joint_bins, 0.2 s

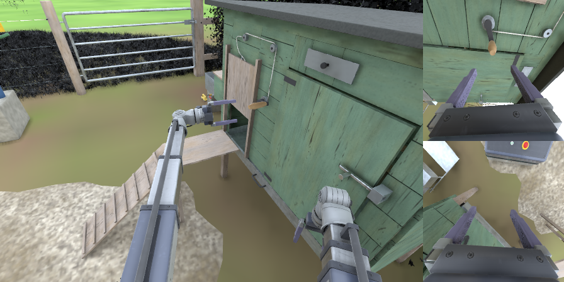R joints -4 30 30 0 -90 2, 509 -140 782, 0 0 -100, -4 100 0, 80. L joints 23 172 165 95 -83 -169, 847 253 1038, 50 -86 8, 13 17 98, 80. Torso joints 531. Camera 41 33 1496, 74 30 -60, 38 -93 0

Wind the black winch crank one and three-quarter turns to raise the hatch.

done
